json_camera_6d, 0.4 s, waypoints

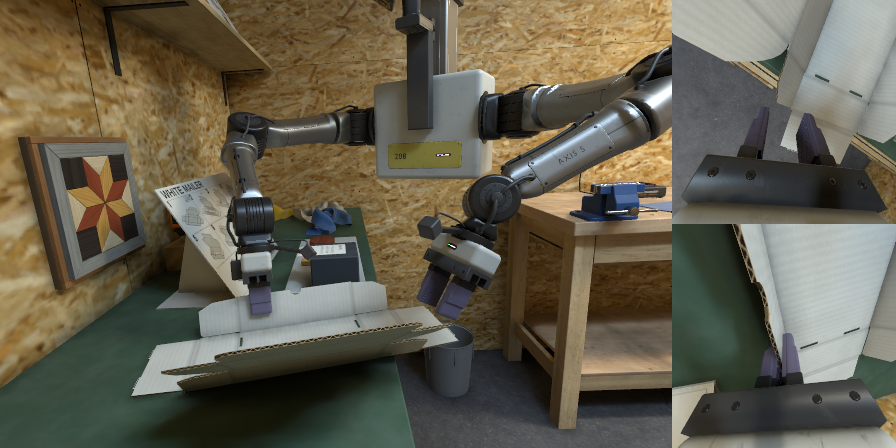R -142 158 692, 10 99 -4, 18 -6 -98, 2. L 158 121 560, -44 90 4, -40 -23 89, 36. Base. Camera 343, -6 -97 -22
{"right": {"position": [-0.142, 0.158, 0.692], "rotation": [0.979, -0.093, 0.182, 0.178, -0.058, -0.982], "gripper": 0.002}, "left": {"position": [0.158, 0.121, 0.560], "rotation": [-0.805, -0.370, -0.463, -0.402, -0.234, 0.885], "gripper": 0.036}, "base": [0.000, 0.000, 0.000]}

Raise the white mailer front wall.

{"right": {"position": [-0.130, 0.154, 0.704], "rotation": [0.999, -0.050, -0.005, -0.007, -0.040, -0.999], "gripper": 0.000}, "left": {"position": [0.123, 0.158, 0.525], "rotation": [-0.853, -0.430, -0.296, -0.259, -0.144, 0.955], "gripper": 0.036}, "base": [0.000, 0.000, 0.000]}
